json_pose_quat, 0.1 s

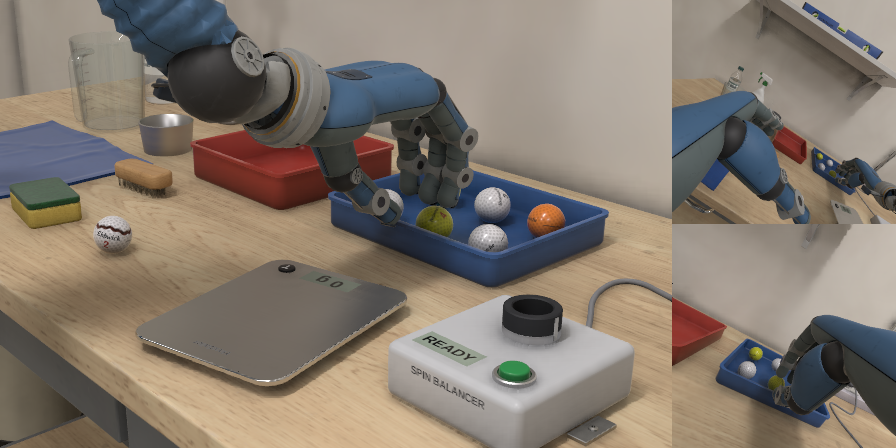R 963 -290 74, 48 6 -88, 88 -4 48, 19, tips 26 52 198, 37 97 199, 7 98 200, -22 99 194. L 582 107 243, 53 -74 -41, -84 -54 -11, 154, tips 26 17 196, 37 -167 199, 7 -168 200, -22 -169 194. Camera 234 -1027 420, 61 71 -35, 76 -66 0
{"right": {"position": [0.963, -0.290, 0.074], "rotation": [0.151, 0.691, 0.678, 0.198], "gripper": 0.019, "thumb": [0.026, 0.052, 0.198], "index": [0.037, 0.097, 0.199], "middle": [0.007, 0.098, 0.200], "ring": [-0.022, 0.099, 0.194]}, "left": {"position": [0.582, 0.107, 0.243], "rotation": [0.220, 0.723, -0.427, 0.497], "gripper": 0.154, "thumb": [0.026, 0.017, 0.196], "index": [0.037, -0.167, 0.199], "middle": [0.007, -0.168, 0.200], "ring": [-0.022, -0.169, 0.194]}}

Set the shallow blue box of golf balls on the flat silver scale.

{"right": {"position": [0.964, -0.292, 0.046], "rotation": [0.153, 0.692, 0.677, 0.200], "thumb": [0.027, 0.051, 0.197], "middle": [0.007, 0.097, 0.200]}, "left": {"position": [0.582, 0.106, 0.243], "rotation": [0.220, 0.722, -0.427, 0.498]}}
